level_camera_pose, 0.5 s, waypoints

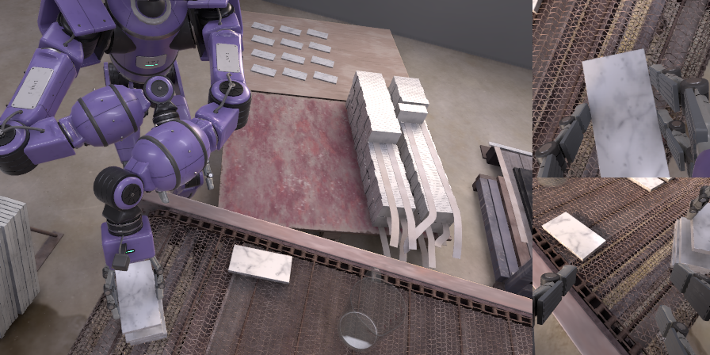R -77 808 670, 37 64 -68, -91 10 -40, 101. L -148 848 415, 13 92 -38, -94 0 -33, 75. Camera 942, 10 73 67, 99 -14 0
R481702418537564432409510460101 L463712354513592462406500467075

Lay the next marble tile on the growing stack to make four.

R481702418537564433409510460101 L463714354513592462405500468062
